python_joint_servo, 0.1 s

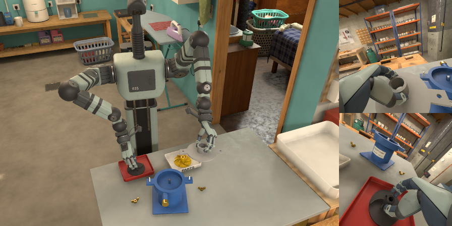R joints 108 30 48 124 38 47 4, 480 -88 39, 13 31 -94, 98 -16 8, 29, tips 12 18 104, 20 60 105, 5 60 106, -8 36 49. L joints 145 10 0 113 -5 22 31, 602 203 198, 38 -47 -80, -86 -50 -12, 36, tips 12 -15 104, 20 -63 105, 6 -64 105, -8 -36 46. Torso joints 738. Base. Camera 1525 -114 1043, -81 15 -57, 19 98 -1
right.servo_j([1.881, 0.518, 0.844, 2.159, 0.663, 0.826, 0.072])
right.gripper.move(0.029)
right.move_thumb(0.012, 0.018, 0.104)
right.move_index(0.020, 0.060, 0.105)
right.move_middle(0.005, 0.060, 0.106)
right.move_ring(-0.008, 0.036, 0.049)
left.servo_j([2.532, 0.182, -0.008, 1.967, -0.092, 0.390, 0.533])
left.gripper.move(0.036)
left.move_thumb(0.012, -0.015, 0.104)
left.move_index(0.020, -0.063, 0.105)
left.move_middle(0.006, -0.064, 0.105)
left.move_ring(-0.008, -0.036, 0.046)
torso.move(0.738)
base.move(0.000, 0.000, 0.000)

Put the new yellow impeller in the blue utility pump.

right.servo_j([1.957, 0.508, 0.879, 2.194, 0.758, 0.769, 0.167])
right.gripper.move(0.038)
right.move_thumb(0.012, 0.014, 0.104)
right.move_index(0.020, 0.064, 0.105)
right.move_middle(0.005, 0.065, 0.105)
right.move_ring(-0.008, 0.034, 0.054)
left.servo_j([2.536, 0.182, -0.008, 1.969, -0.093, 0.390, 0.533])
left.gripper.move(0.021)
left.move_thumb(0.017, -0.046, 0.094)
left.move_index(0.018, -0.048, 0.102)
left.move_middle(0.005, -0.048, 0.100)
